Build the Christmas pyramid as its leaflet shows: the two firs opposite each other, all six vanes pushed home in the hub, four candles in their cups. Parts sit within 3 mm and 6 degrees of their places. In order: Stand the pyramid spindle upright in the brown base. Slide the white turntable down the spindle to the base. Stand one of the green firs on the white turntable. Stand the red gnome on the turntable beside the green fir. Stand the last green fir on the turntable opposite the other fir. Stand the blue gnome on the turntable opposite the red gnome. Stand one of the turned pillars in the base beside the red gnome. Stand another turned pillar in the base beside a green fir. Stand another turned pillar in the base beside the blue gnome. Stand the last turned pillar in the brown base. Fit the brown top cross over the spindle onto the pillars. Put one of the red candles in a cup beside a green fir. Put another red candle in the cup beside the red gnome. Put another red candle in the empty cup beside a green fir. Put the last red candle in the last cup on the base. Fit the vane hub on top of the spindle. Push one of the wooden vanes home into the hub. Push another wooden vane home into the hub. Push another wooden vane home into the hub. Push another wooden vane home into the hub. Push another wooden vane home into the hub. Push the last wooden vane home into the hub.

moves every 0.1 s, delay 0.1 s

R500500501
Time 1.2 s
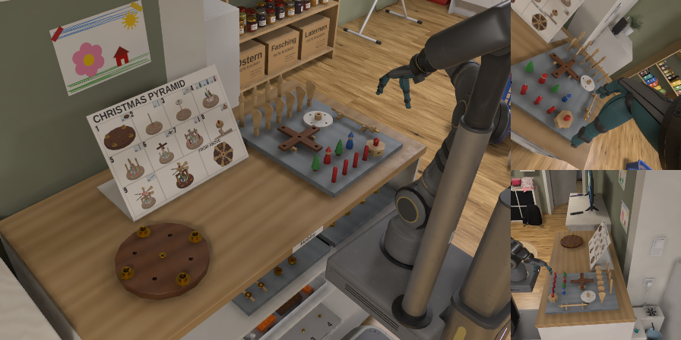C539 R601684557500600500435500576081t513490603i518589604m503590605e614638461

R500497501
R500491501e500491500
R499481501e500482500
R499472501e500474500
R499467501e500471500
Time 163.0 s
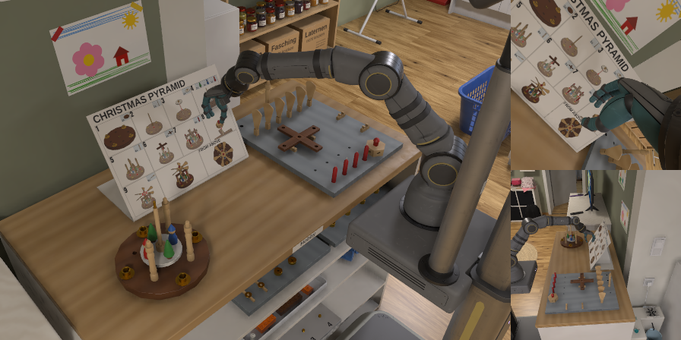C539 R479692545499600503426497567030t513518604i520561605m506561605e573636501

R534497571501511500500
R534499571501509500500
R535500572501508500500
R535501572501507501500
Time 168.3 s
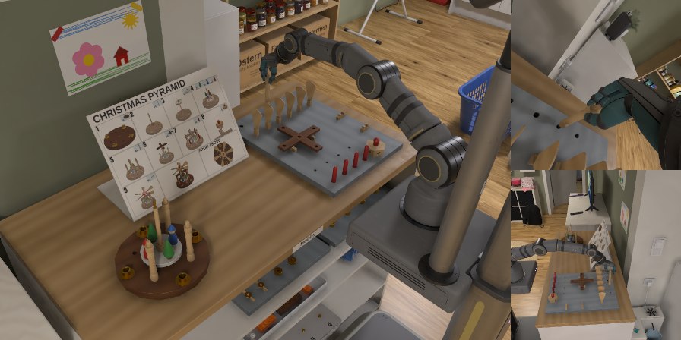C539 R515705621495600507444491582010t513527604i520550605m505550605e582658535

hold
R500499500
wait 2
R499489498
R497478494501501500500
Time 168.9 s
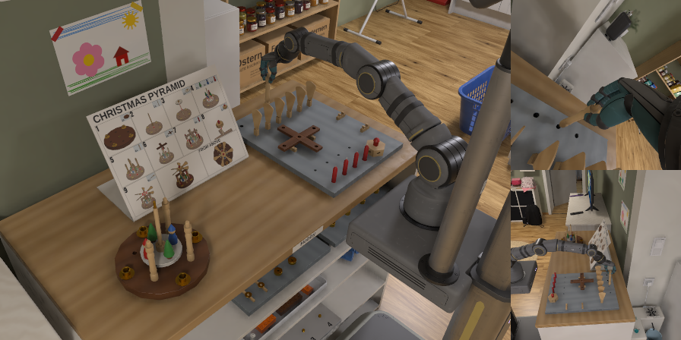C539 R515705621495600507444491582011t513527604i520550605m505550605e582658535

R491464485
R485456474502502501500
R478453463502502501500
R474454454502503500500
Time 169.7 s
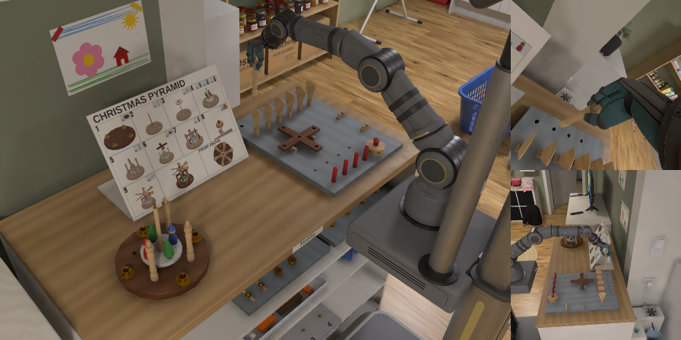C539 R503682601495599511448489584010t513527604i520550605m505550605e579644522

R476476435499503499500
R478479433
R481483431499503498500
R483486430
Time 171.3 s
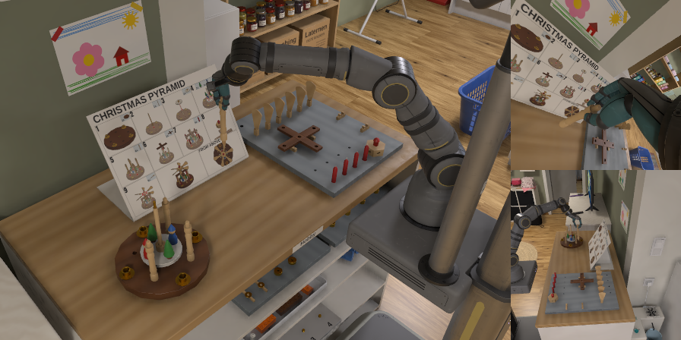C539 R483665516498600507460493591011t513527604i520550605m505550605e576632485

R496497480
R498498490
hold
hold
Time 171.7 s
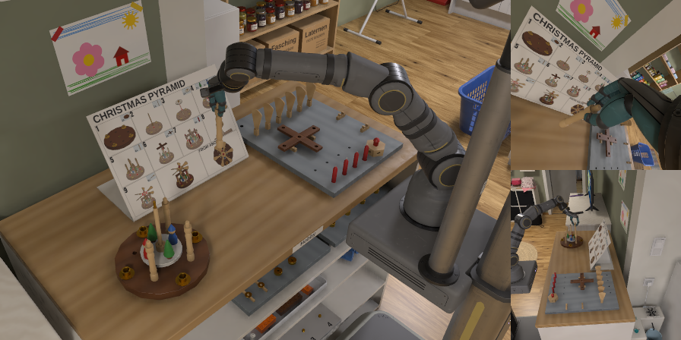C539 R482664509497600507462493592011t513527604i520550605m505550605e573634483

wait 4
R501500502
hold
hold
R501499502
hold
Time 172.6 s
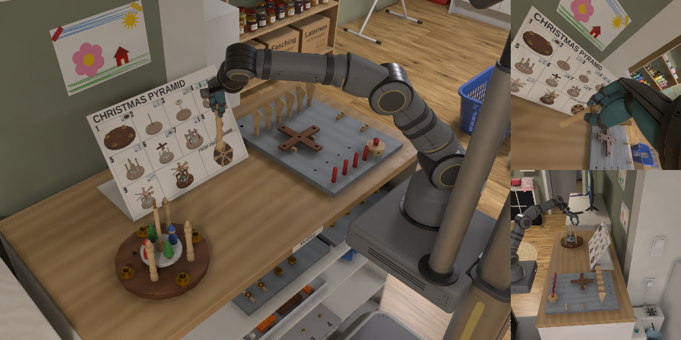C539 R482665509498600507461493592011t513527604i520550605m505550605e573634482

hold
B500503500
B500511500
B500523500
B500536500
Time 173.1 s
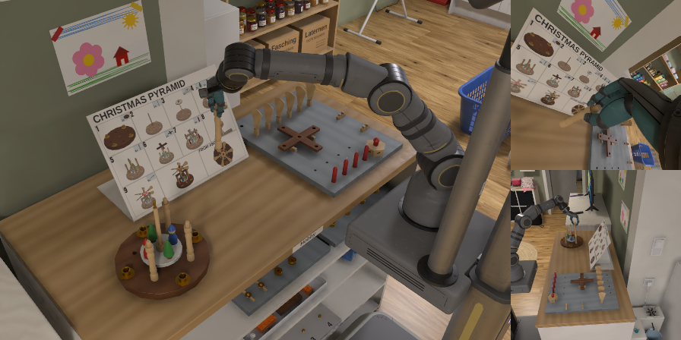C539 R480664507497600507461493592011t513527604i520550605m505550605e572634481

B500547500
B500556500
B500562500
B499566500
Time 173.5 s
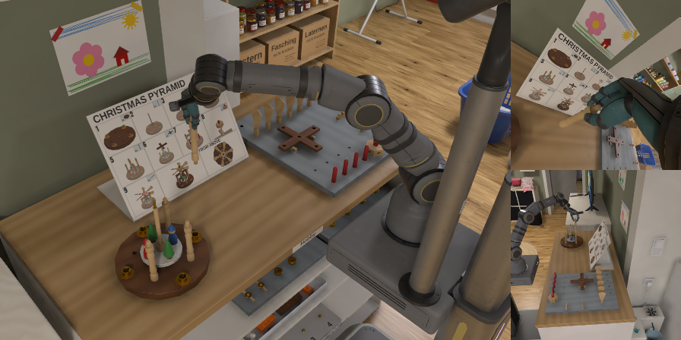C539 R465664493497600507461493592011t513527604i520550605m505550605e559634469

B499567500
B500566500
B500562500
B500555500
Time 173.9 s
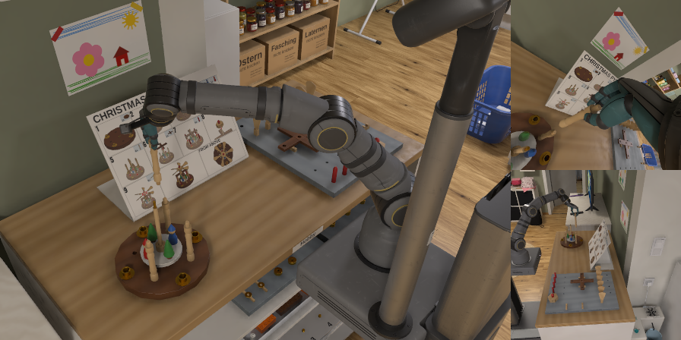C539 R445665473498600507461493592011t513527604i520550605m505550605e539634450

B500546500
B500535500
B500523500
B500511500
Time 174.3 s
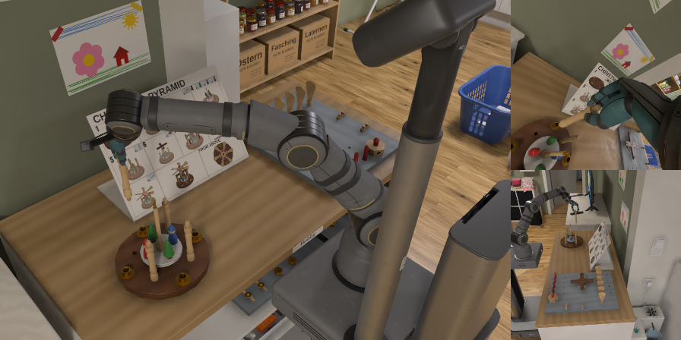C539 R432665461498600507461493592011t513527604i520550605m505550605e525634436

hold
hold
hold
Rt500510497
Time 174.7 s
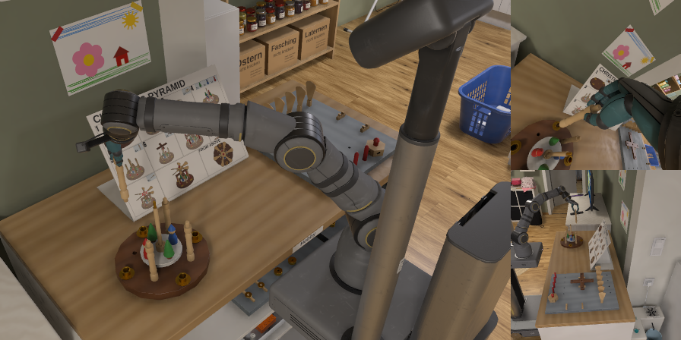C539 R432664461497600507461493592011t513527604i520550605m505550605e523634434

hold
hold
R501510501
R500522501
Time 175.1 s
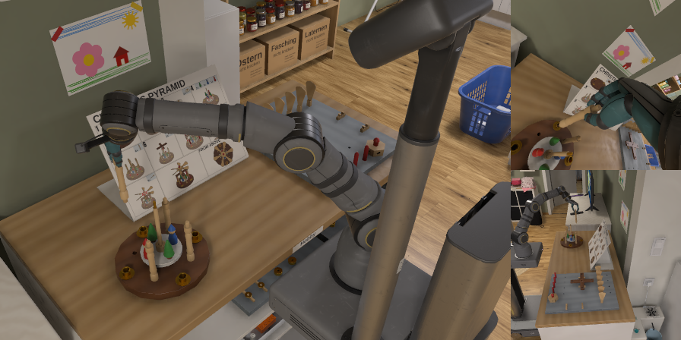C539 R431665460498600507461493592010t512527604i520550605m505550605e523634434

R499540500
R499554500
R499564500
R499569500
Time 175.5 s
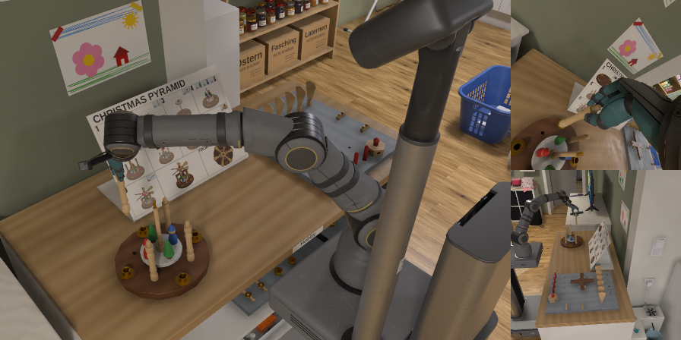C539 R431677460498600507461493592010t512527604i520550605m505550605e523634434

R500566500
R501560500
R501548500
R501536501
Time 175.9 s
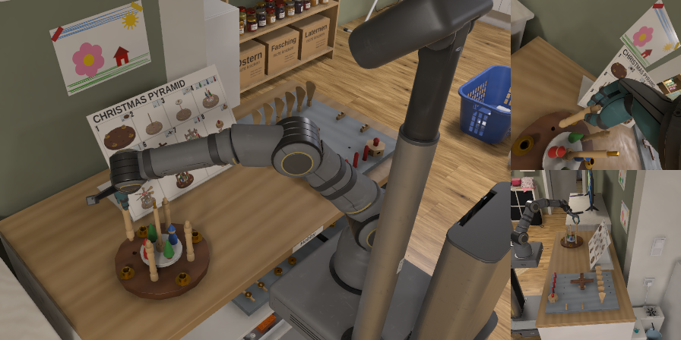C539 R430697460498600507461493592010t512527604i520550605m505550605e521635432

R501522501
R501511501
hold
hold
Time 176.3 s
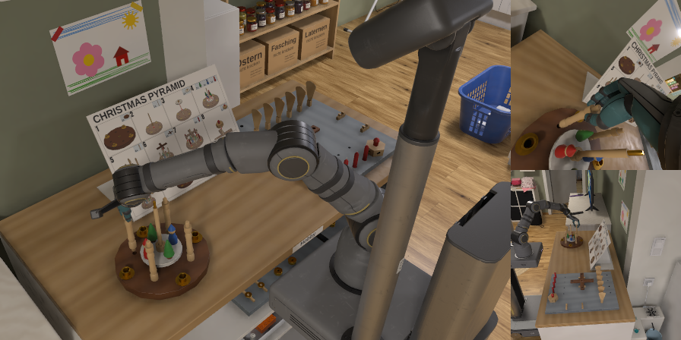C539 R431704460498600507461493592010t512527604i520550605m505550605e520637432

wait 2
R500502501
R501504501
R501506501
R501506501
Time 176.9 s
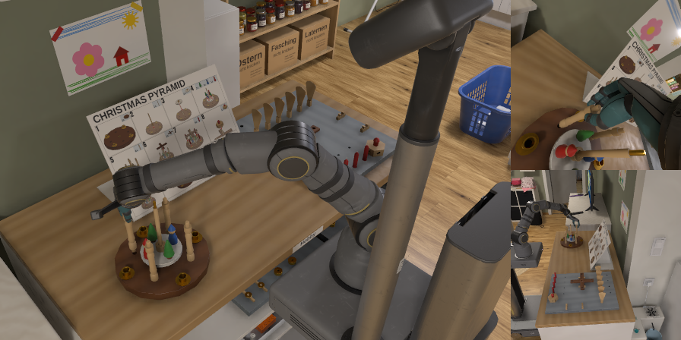C539 R431705460498600507461493592010t512527604i520550605m505550605e520637432

R501506501
R501507501
R501507501t502510497
R500507501
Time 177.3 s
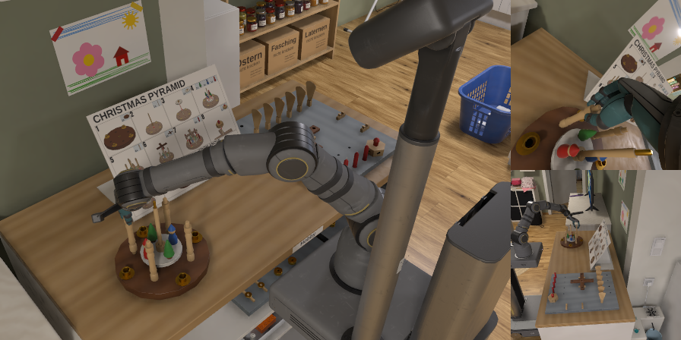C539 R431707460498600507461493592010t512527604i520550605m505550605e519637432

R500506500
R500506500
hold
hold
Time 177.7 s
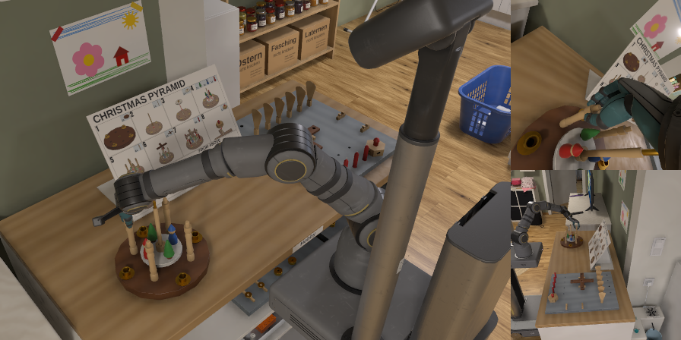C539 R431709460498600507461493592011t512527604i520550605m505550605e519638431

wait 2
Rt501507498i499495498m500496498
Rt500502500i500498500m500499500
Rt500499500i500501500m500501500
Rt500499500i500502500m500502500
Rt500499500i500502500m500502500
Rt500498500i500503500m500503500
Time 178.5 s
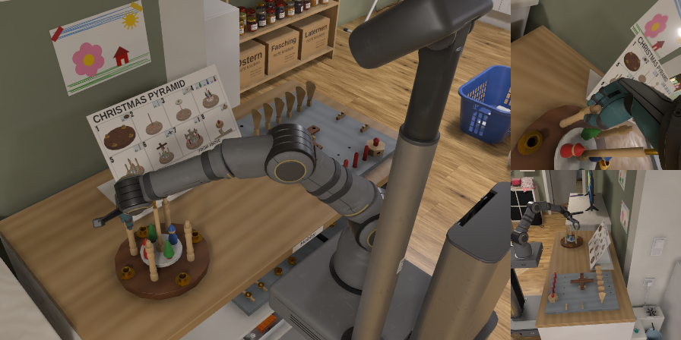C539 R431710460498600507461493592014t512525604i520551605m505551605e518638431

Rt500494500i500507500m500507500
Rt500493500i500509500m500509500
Rt501495500i500507500m500507500
hold
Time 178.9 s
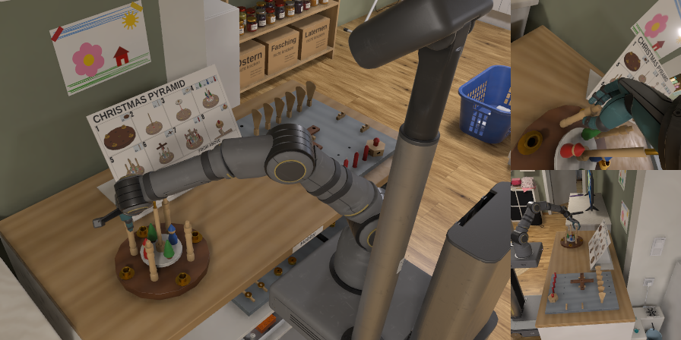C539 R431710460498600507461493592027t512519604i520558605m505559605e518638431

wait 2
R501498501
R501489501
R501477503
R504465511499502500500
